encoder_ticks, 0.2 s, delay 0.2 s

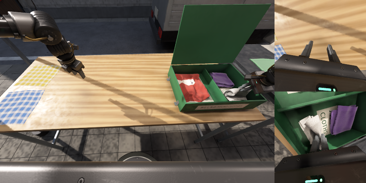R joints 113 75 -122 87 -62 -2 8, 515 -632 902, 34 -7 -94, 94 7 33, 8. L joints 117 38 -125 98 -67 5 -56, 586 351 951, 20 9 -97, -37 -91 -16, 49. Torso joints 687. Base. Head 0 52. Camera 125 0 1376, 62 0 -79, 0 -100 0
3334,2907,662,3037,1339,2028,2139,8,3374,2484,626,3166,1281,2106,1414,49,687,0,0,2048,2048,2640

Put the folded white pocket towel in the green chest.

3299,2861,657,2980,1355,2056,2140,4,3374,2484,626,3166,1281,2107,1413,49,687,0,0,2048,2047,2640
